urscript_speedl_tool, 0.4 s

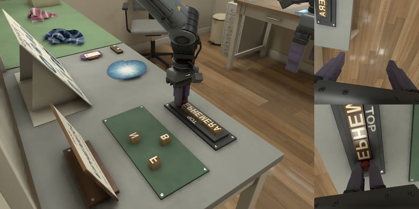R 79 470 679, 0 100 0, -83 0 -55, 16. L 380 279 577, 0 100 0, 84 0 55, 94. Camera 1305, 0 58 81, 100 0 0

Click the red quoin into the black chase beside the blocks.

speedl(in_tool([0.000, 0.001, 0.031, 0.00, 0.00, 0.00]), a=5) # right
rq_move(255) # right
speedl(in_tool([0.000, 0.000, 0.000, 0.00, 0.00, 0.00]), a=5) # left
rq_move(0) # left
